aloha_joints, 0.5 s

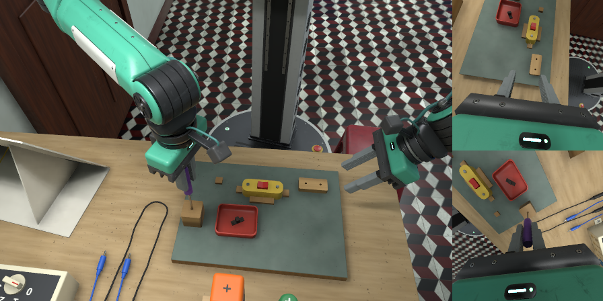R joints 81 11 -90 72 -97 86 -20, 663 4 164, 0 0 -100, 99 -17 0, 16. L joints 37 68 -57 107 -77 51 -58, 517 291 101, 15 -65 -75, -98 -22 0, 46. Torso joints 703. Camera 993 222 700, -59 -24 -77, -33 94 -4
[0.638, 1.195, -0.986, 1.865, -1.347, 0.888, -1.017, 0.42, 1.422, 0.199, -1.572, 1.255, -1.701, 1.498, -0.342, 0.14, 0.703]

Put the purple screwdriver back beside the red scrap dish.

[0.639, 1.194, -0.986, 1.865, -1.347, 0.889, -1.017, 0.42, 1.405, 0.199, -1.579, 1.248, -1.712, 1.480, -0.347, 0.00, 0.703]
